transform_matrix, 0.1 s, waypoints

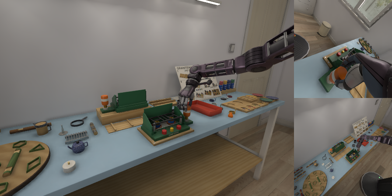R 510 -298 88, 0 0 -100, 17 99 0, 32, tips 13 18 104, 20 63 105, 5 62 105, -8 34 53, -17 33 48. Base. Camera 271 390 355, 56 -77 -29, -81 -58 -1
matrix: -0.986 0.168 -0.003 0.510 0.168 0.986 -0.002 -0.298 0.002 -0.002 -1.000 0.088; gripper: 0.032; thumb: 0.013 0.018 0.104; index: 0.020 0.063 0.105; middle: 0.005 0.062 0.105; ring: -0.008 0.034 0.053; little: -0.017 0.033 0.048
base: 0.000 0.000 0.000

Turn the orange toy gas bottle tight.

matrix: -0.730 0.683 -0.004 0.509 0.683 0.730 -0.006 -0.299 -0.001 -0.007 -1.000 0.088; gripper: 0.016; thumb: 0.014 0.036 0.100; index: 0.019 0.054 0.104; middle: 0.005 0.053 0.103; ring: -0.008 0.034 0.051; little: -0.017 0.033 0.047
